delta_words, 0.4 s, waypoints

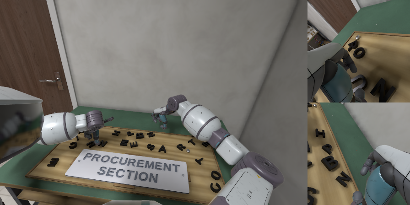R 63 568 774, 0 100 1, -58 -1 81, 28, tips 24 25 133, 25 92 135, 8 54 93. L -359 645 682, 0 100 -1, 78 -1 -63, 28, tips 24 -25 133, 25 -92 135, 8 -54 93. Base. Camera 689, 2 46 89, 100 -5 0

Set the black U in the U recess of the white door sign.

R right 0 open 1t500500500m499500500 L left 21 down 38 away 1 cw 4 close 1t500500500m500500500 B500500500
